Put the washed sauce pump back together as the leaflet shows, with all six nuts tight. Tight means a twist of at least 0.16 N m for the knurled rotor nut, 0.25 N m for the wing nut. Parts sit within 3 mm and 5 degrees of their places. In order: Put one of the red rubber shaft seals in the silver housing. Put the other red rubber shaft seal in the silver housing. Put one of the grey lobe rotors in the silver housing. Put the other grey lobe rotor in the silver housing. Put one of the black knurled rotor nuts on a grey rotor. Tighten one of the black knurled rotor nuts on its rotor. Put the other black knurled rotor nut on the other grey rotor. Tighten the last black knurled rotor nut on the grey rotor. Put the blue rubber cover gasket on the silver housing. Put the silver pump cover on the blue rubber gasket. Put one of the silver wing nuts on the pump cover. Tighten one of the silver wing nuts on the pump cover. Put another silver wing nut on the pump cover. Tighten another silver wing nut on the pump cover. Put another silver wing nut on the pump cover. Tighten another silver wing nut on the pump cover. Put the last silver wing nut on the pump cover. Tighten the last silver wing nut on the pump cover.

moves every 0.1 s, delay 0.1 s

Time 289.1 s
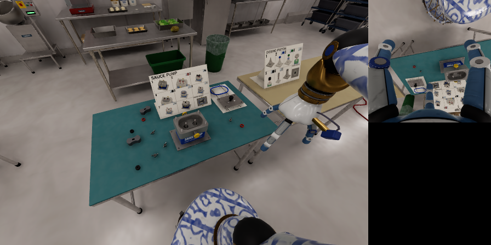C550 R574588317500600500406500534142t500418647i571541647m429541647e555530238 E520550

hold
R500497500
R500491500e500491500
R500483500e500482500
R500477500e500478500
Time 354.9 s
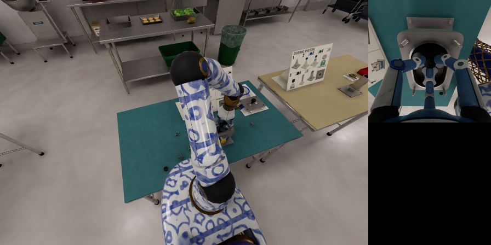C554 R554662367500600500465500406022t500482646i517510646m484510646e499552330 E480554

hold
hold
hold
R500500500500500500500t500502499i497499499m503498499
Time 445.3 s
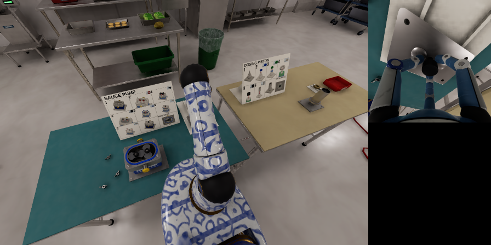C554 R528690400500600500594500535026t500480646i517510646m481511646e508569346 E480554

Rt500504500i496497500m503498500
Rt500504500i496497500m503498500
Rt500499500i501500500m504498500
Rt500503498i495497497m503498498
Rt500508496i489494494m509495495
Rt500510496i487493494m510494495
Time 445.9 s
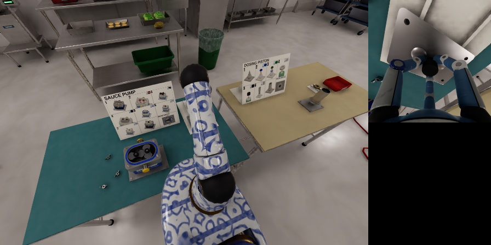C554 R528690400500600500594500535019t500482646i515508646m484509646e508569347 E480554

Ri489494495
Rt500507497m508495496
Rt500507497i490494495
Ri490494494m508495495
Rm509495495
Rt500508496i490493494
R500496500
Rt500509496i489493494m510494495
Ri488493493m511494494
Rt500511495i487492492m512493493
hold
R501495499i487491492
R500492499
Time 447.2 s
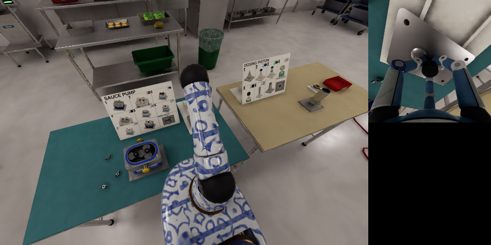C554 R528690400500600500594500535015t500485645i512507646m486508645e508569346 E480554

R499486499
R493479493
R482470482
R472467474
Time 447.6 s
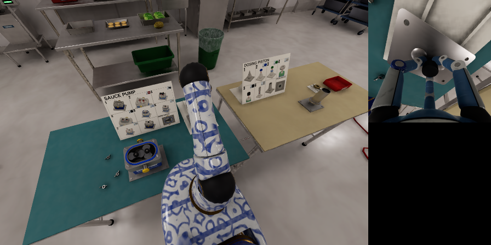C554 R526685397500600500594500535015t500485646i512507646m486508645e505562341 E480554

R466468469
R466470469
R465470469
R465470468
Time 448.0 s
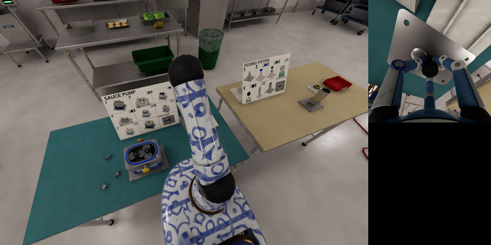C554 R511672384500600501594499535015t500485646i512507646m486508645e498550326 E480554

R465470468
R466470468
R466470468
R465470468
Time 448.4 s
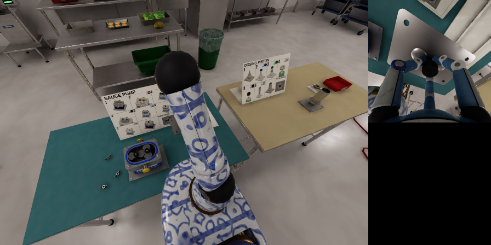C554 R496661370500600501594499535015t500485646i512507646m486508645e495540309 E480554

R465470469
R465473468
R464478467
R463484466
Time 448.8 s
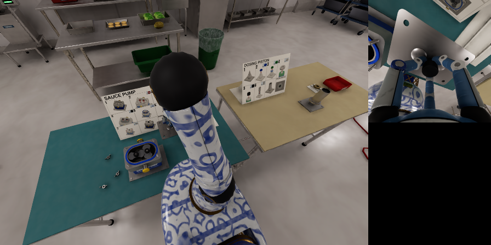C554 R480650356500600501594499535015t500485646i512507646m486508645e498534295 E480554

R461490465
R460494465e493499483
R460496464e491501485
R461497464m511491493
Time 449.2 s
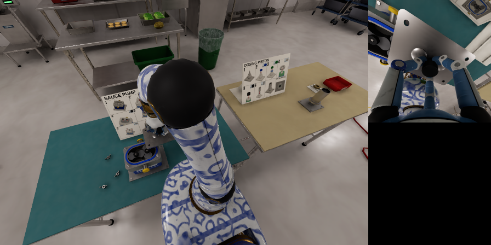C554 R463648341501600500594499535015t500485645i512507646m486508645e496533287 E480554

R462496465
R464497468
R471500474
R482501482
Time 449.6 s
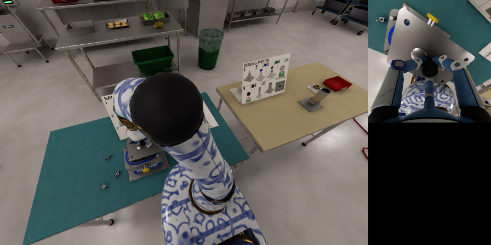C554 R447648326501600500594499535015t500485646i512507645m485507645e492535282 E480554

R493499492
hold
hold
hold
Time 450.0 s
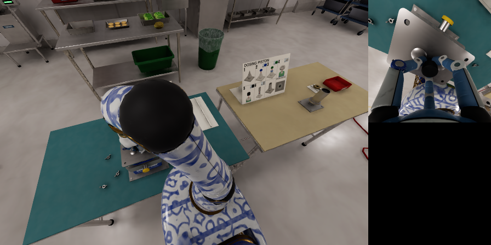C554 R443650322501600500594499535015t500485646i512507645m485507645e491535281 E480554

Ri488491492m512493493
hold
R501497501
hold
